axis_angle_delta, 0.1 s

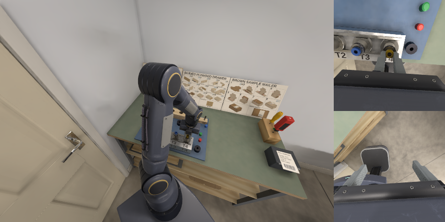R 391 -279 1197, 0 0 -100, 0 -100 0, 110. L 361 302 979, 0 0 -100, 57 -82 0, 17. Base. Head 54 45. Camera 20 65 1597, 42 57 -71, 80 -59 0

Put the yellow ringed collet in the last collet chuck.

right position: 0.0 0.0 0.0
left position: 0.0 0.0 -0.1; rotation: -0.82 0.41 0.41 0.1; gripper: 3.3
base: 0.0 0.0 0.0
head: -0.1 0.0
